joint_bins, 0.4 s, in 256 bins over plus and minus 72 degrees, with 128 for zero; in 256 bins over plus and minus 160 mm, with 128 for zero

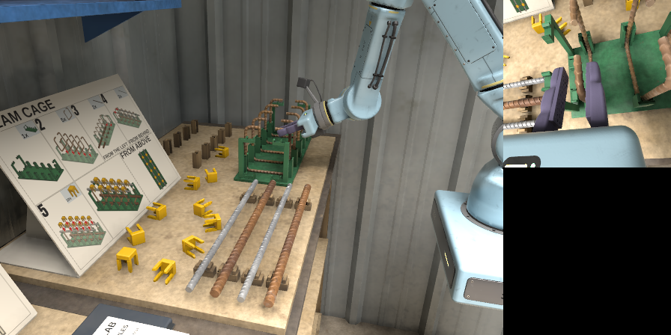R joints 13 31 -8 138 138 65 -7, 555 -117 146, 90 0 -43, -1 -100 -2, 21. Torso joints 544. Base. Camera 376 880 468, 24 -89 -39, -97 -26 0

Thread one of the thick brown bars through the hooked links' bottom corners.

128 127 128 128 128 127 129 73 128 128 128 128
